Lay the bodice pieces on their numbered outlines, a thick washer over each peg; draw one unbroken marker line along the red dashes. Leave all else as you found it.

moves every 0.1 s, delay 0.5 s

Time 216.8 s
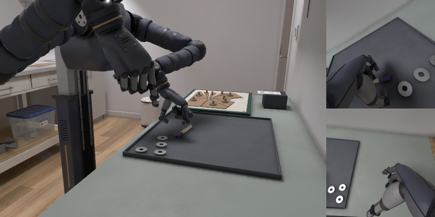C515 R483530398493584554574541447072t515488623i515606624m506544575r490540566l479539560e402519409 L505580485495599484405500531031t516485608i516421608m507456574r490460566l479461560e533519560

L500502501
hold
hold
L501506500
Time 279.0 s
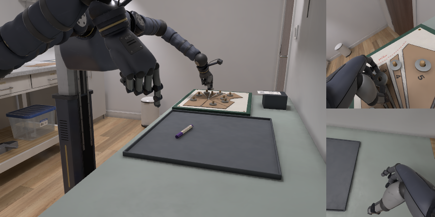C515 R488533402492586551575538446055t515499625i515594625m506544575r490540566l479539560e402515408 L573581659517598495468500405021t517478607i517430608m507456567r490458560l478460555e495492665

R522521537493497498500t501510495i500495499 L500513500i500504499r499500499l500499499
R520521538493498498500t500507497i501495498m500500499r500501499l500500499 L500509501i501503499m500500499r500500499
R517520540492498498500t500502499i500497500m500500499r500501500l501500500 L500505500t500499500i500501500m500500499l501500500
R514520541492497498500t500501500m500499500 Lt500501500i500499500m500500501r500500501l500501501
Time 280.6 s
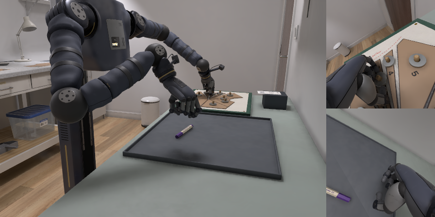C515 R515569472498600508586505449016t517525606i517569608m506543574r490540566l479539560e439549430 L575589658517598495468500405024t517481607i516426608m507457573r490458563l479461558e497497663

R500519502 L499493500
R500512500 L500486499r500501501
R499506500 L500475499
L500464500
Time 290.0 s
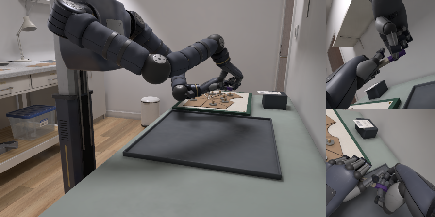C515 R567559535490599513598507521002t517534606i518557607m506545563r490543556l478542550e492528468 L574564551588548498452587488000t564404579i522449575m505450572r488453568l471455562e515540627

Lm500500497r500500498
Lr500500498l500500499
Li500501497r500500498
L501499500r500500498
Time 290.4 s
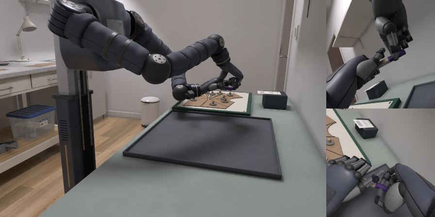C515 R567559535490599513598507521002t517534606i518557608m506545563r490543556l478542550e492528468 L574564552588548498452587488000t564404579i522450574m505450569r488453565l471455560e515540627

L502499501m500500498
L503498501i500500499m500500499r500499500
L503498501i500500498m500500498r500500498l500500499e504496500
L503498501i500500499m500500499r500499500l499500500
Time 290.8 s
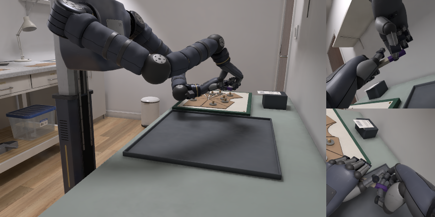C515 R567559535490599513598507521002t517534606i518557608m506545563r490543556l478542550e492528467 L574564552588548498452587488000t564404579i522451573m505450568r488453563l471455559e515540627

L503499501
L502499501i500500498r500500499
Rt502507497 L501499502r500500499
L500500503i500500497m500500497r500500497l501500499
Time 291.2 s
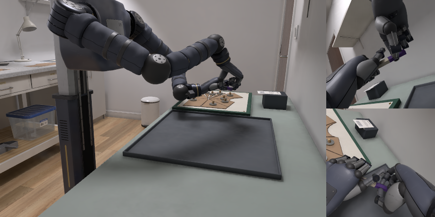C515 R567558535490599513598507521001t518535605i518558608m506545563r490543556l478542550e492528468 L575564552588548498452587489000t565404579i522451573m505451568r488453563l471455558e516539627

L500500503
Ri502491494 L500500503i500500497
L500500504t499500501m500500497l500500499
L500500504r500500498
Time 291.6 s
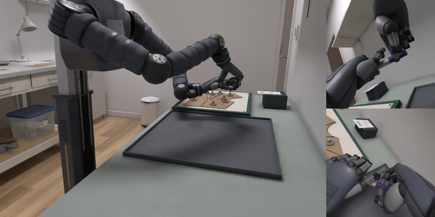C515 R568558535490599513598507521001t518535605i518558608m506545563r490543556l478542550e492528468 L575563552588547498453587489000t565404579i522452572m505451567r488453562l470455558e516539628

L500500504i500500497
L499500504m500500497l500500499
L499501505r500500498
Li501500497
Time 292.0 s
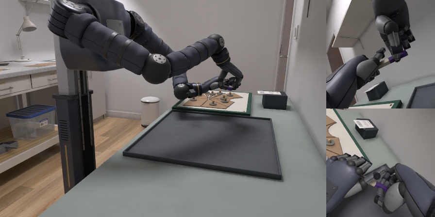C515 R567558535490599513597507521002t519535605i518558608m506545563r490543556l478542550e492528468 L575563553588547498453587489000t565404579i522452571m505452566r488453561l471455557e516538628

L500500503l500500499
L500500503i500500497r500500498
L499500503m500500497
L499500502i500500497
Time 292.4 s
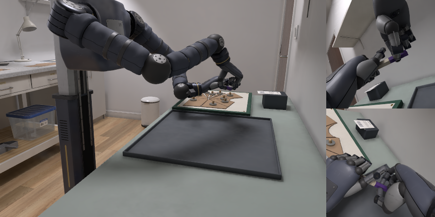C515 R567558535490599513597507521001t519535605i519557607m506545563r490543556l478542550e492528468 L575563554588547498453587489000t566404579i522453570m505452565r488454560l471455556e516538629

L500500502r500499498
Ll499500499
Li500500497
Ll500500499
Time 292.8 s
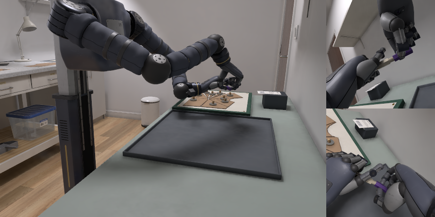C515 R567558534490599513598507521002t520534606i519557606m506545563r490543556l478542550e492528468 L575563555588548498453587489000t565404579i522453570m505453565r488454560l471455556e515537630

Lm500499497
L499500501
L499500504l500500499
L498499508
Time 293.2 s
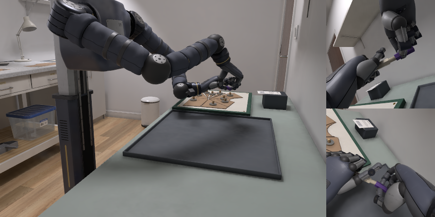C515 R567558534490599513598507521002t520534606i519557606m506545563r490543556l478542550e492528467 L575563556588548498452587489000t565404579i522454570m505453565r488455560l470455555e515537631

L496499513
Rt499508497 L495499516r500500498
L496499515
L497499510
L498500505
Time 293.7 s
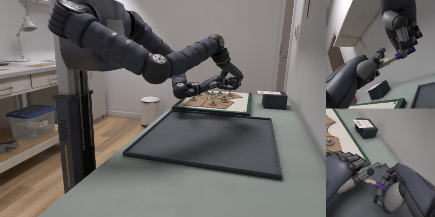C515 R567558534490599513598507521002t520534606i519557606m506545563r490543556l478542550e492528467 L574563557588548498452587489000t565404579i522454570m505453565r488455559l471455554e514536632

hold
hold
hold
L500499507501499502500
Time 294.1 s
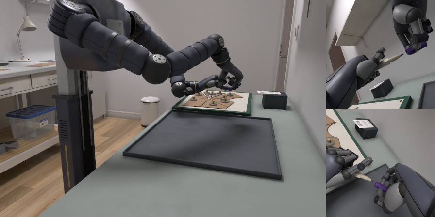C515 R567558535490599513598507521002t518534607i519556606m506545563r490543556l478542550e492528467 L573563563588548498452587488000t565404579i522454570m505453565r488455559l471455554e512534637

L499498516504498504500
Rt501509495i501493497 L497497530507497507500e495478521
L497497542510496510500e492468529
L496496549511495512500
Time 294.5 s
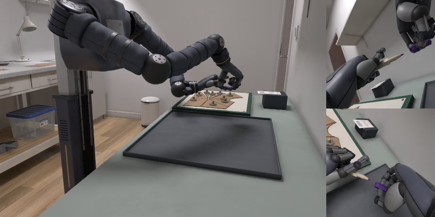C515 R567558535490599513598507521002t518534607i519556606m506545563r490543556l478542550e492528467 L572563564588548498452587488000t565404579i522454570m505453565r488455559l471455554e512534638

L496497551512494513500
L496497551513494513500
L496496551512494513500
L496496551512494513500
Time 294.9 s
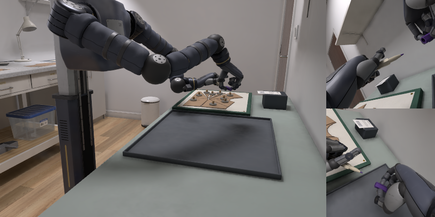C515 R567558534490599513598507521002t518534606i519556606m506545563r490543556l478542550e492528467 L572562577583556507444583495000t565404579i522454570m505453565r488455559l471455554e510525646

L497497551512494513500
L497497551512494513500
L497497551513494513500
L496497551513495513500
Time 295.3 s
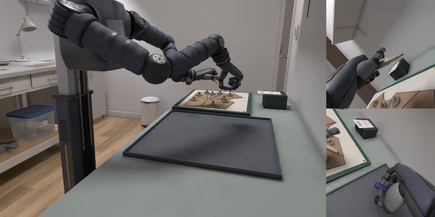C515 R567558535490599513598507521002t518534606i519556606m506545563r490543556l478542550e492528467 L570561600569568525429571503000t565404579i522454570m505453565r488455559l471455554e502508659

L497497552512495513500
L497498552512494513500
L496498551512494512500
L496498551512494512500i500500499m500500499r499500500l500500501e487485502
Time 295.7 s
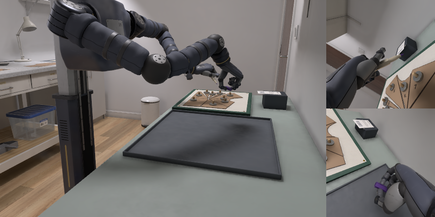C515 R567558535490599513598507521002t518534606i519556606m506545563r490543556l478542550e492528467 L568560624552573544416554509000t565404579i522454570m505453565r488455559l471455554e494492665

L497498552513494513500e488489502
L497498552513494513500
L497498551512494513500m500500499
L497498551512494513500i500500499r501500500
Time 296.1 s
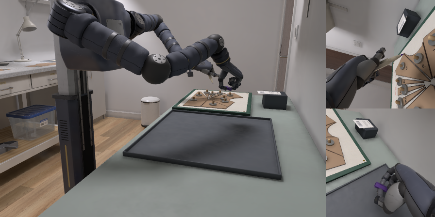C515 R567558535490599513598507521002t518534606i519556606m506545563r490543556l478542550e492528467 L566559647534571562407535510000t565404579i522454570m505453565r488455559l471455554e487481667

L497499552512495513500
L497500552512495512500
L496501550512495511500
Ri501493498 L497507541510496510500
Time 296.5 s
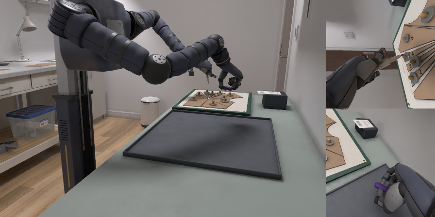C515 R567558535490599513598507521002t518534606i519556606m506545563r490543556l478542550e492528467 L564558671514563577401515506000t565404579i522454570m505454566r487455560l471455555e483476668

L498513530507497508500i500500496m500499496r499499496l500500498
L499521516504498504500
L499525505502499501500
L499521500i500500499m500500499r500499500l500500501
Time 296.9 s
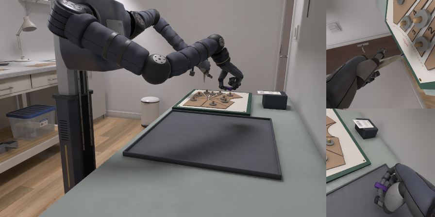C515 R567558535490599513598507521002t518534606i519556606m506545563r490543556l478542550e492528467 L562558694497548588400496499000t565404579i522454571m505454566r488456561l471455555e484476667

L500513499i501500497m500499497r500499498l500500499
L500506499
hold
hold
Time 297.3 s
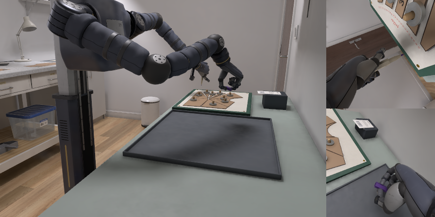C515 R567558535490599513598507521002t518534606i519557608m506545563r490543556l478542550e492528467 L562566703490541591401488495000t565404579i522455570m505454565r487456559l471456554e488483667

hold
L499502500
L499505501
L499506501
